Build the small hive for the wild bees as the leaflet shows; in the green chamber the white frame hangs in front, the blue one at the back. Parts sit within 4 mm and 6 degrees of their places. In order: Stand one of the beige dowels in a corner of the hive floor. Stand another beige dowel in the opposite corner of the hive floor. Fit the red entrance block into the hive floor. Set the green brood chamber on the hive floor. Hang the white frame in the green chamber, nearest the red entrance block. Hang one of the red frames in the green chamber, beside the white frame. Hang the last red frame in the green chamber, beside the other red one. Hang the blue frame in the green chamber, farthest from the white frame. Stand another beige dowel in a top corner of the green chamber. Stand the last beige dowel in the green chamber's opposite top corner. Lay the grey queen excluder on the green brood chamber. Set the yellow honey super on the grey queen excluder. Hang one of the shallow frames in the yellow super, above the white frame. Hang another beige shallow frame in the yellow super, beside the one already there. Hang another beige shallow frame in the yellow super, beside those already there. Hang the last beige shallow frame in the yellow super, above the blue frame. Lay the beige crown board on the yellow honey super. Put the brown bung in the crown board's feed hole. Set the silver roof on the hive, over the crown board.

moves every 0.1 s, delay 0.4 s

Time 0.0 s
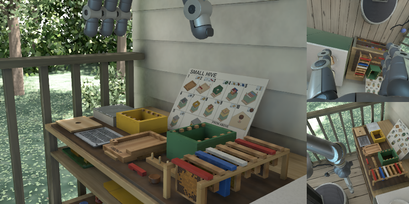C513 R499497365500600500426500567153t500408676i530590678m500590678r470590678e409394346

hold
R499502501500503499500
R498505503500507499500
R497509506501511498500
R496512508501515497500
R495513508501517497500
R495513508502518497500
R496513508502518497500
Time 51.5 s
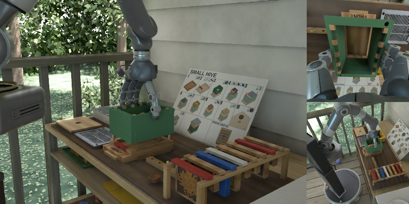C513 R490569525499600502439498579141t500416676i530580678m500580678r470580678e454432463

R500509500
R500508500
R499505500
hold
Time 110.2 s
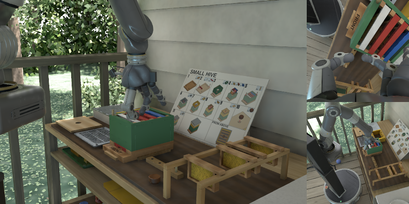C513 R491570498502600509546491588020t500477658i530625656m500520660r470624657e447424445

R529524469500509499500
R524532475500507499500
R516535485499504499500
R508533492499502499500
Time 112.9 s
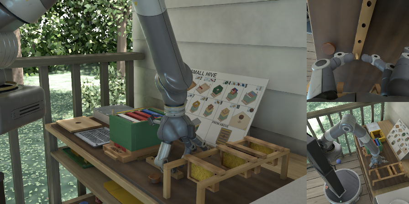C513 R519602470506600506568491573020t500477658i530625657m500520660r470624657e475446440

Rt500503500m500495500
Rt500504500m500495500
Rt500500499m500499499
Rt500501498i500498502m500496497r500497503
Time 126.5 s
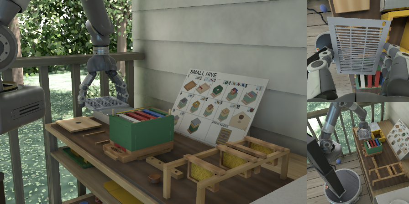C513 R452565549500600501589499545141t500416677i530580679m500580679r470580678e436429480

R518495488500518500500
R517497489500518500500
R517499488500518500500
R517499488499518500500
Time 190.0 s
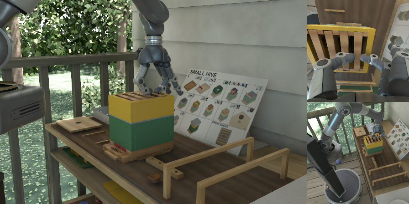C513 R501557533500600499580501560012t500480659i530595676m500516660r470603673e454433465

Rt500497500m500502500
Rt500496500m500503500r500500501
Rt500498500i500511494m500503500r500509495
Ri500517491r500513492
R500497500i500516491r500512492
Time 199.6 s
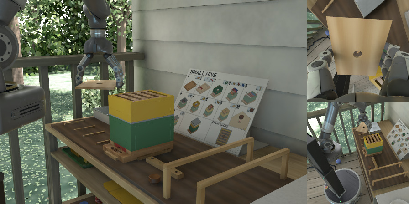C513 R448550560500600501600500492141t500417677i530581679m500581679r470581679e430427481

R528489470499518500500
R527489471500518500500
R528489471500518500500
R528489470499518500500
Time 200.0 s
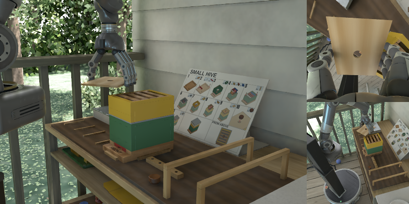C513 R461546548500600501593500465141t500417677i530581679m500581679r470581679e429423472

R527492471499518500500
R527497472500517499500
R523506476500514499500
R516517483499510500500
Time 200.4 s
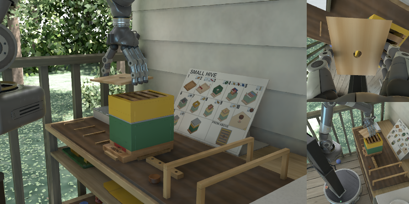C513 R474541535500600501580501440141t500417677i530581679m500581679r470581679e427420465

R509522491499506500500
R505519496500503500500e512505503
R501512498
R500507499
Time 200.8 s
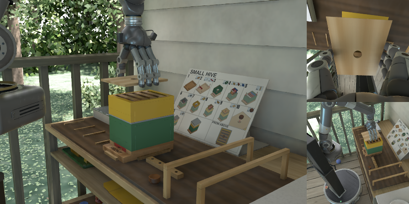C513 R485542523500600501563500422141t500417677i530581679m500581679r470581679e427419462

R500503501500500499500
hold
hold
hold
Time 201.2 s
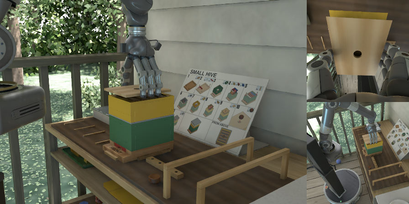C513 R487549521500600500560500420141t500417677i530581679m500581679r470581679e432421463

hold
hold
hold
hold
R504500503
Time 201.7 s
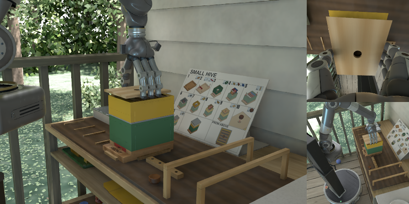C513 R487550522500600500560500420141t500417677i530581679m500581679r470581679e432421464

R507502507
R507506507500499500500
R505508504
R502506502500500499500
R500504500
R500502500
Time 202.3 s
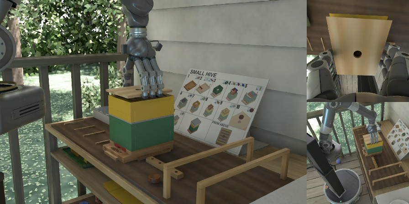C513 R488550523500600500560500420141t500417677i530581679m500581679r470581679e434422465

hold
hold
Rt500510502i500494501m500494501r500494501
Rt500503501i500498501m500498501r500498501
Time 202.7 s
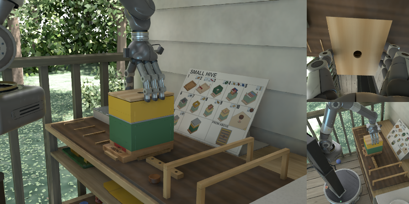C513 R490553524501600500560499420141t500417677i530581679m500581679r470581679e436423467

Rt500499500i500501500m500501500r500501500
R499499500t500498500i500503500m500502500r500502500
Rt500497500i500503500m500503500r500503500
Ri500504500m500503500r500504500
Rt500495500i500505500m500506500r500506500
Rt500495500i500505500m500505500r500505500
R500499500
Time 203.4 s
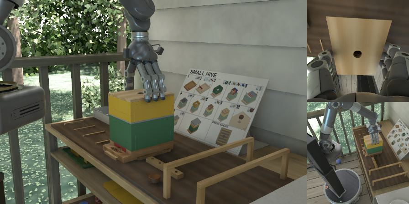C513 R490553524501600500560499420146t500414676i530583679m500583679r470583678e436423467

R500495500i500501500m500501500r500501500
R500490500
R500488500
R500489500
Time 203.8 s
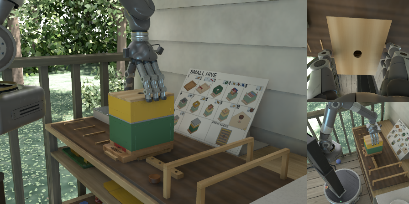C513 R489553524501600500560499420153t500408676i530590679m500590678r470590678e436423467

R500493500
hold
hold
hold
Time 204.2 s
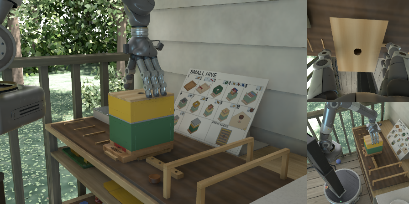C513 R489549524501600500560499420153t500407676i530590679m500590678r470590678e434422466

R500494499t500508500i500492500m500492500r500492500
R501487497500499500500t500512500i500488500m500488500r500488500
R502482490500496500500t500510499i500490499m500489500r500489500
R503483482500492500500t500508498i500491499m500490499r500490499
R505491471500487500500t500507499i500490499m500490499r500489499
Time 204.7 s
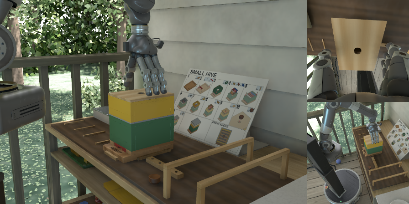C513 R490548524501600500560499420153t500407676i530590679m500590678r470590678e433422465

R506501463500483500500t500507500i500489500m500490500r500489500
R507506460499482500500t500507500i500489500m500488500r500488500
R507508458499482500500t500507500i500488500m500488500r500487500
R507508458500482500500t500508499i500489500m500489500r500488500
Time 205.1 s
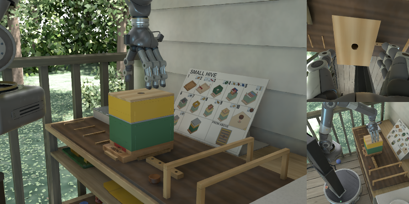C513 R490541520501600500565499424133t500420676i530576678m500576679r470576678e430420461

R507508458500481500500t500509499i500488500m500488500r500488500
R507508459499481499500t500509500i500488500m500488500r500488500
R507508459499482499500t500510500i500488500m500488500r500488500
R506510458499482500500t500511500i500488500m500488500r500488500
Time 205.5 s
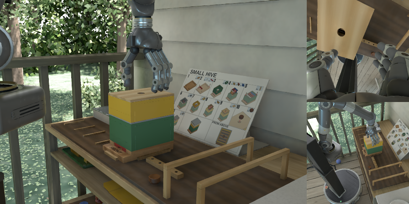C513 R494543503502600500583499445110t500428676i530562678m500561678r470561678e427418454

R507515458499481500500t500511500i500488500m500488500r500488500
R507523459499482500500t500511500i500489500m500489500r500495500
R507531462499483499500t500512500i500495500m500495500r500495500e521506490
R505540468499486499500t500512500i500496500m500497500r500496500
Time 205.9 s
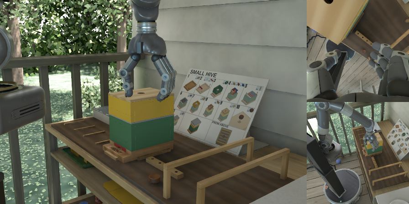C513 R497546484502600501596498471086t500438676i530548678m500547678r470546678e426416449

R504546475500489499500t500512500
R502551486500493500500t500501500m500498500r500499500
R501552493499497499500t500505499i500496499m500496499r500496499
R500549498499499499500t500502500i500499500m500499500r500499500
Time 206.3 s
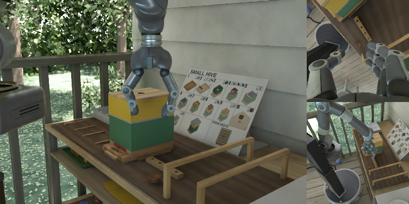C513 R501556466502600501600498499061t500451676i530535678m500535678r470536678e432418445

R500542500t500507499i500497500m500498500r500497500
R500530501t500503500i500501500m500501500r500501500
R500519501t500503500i500499500m500499500r500499500
R500510501i500502500m500501500r500502500
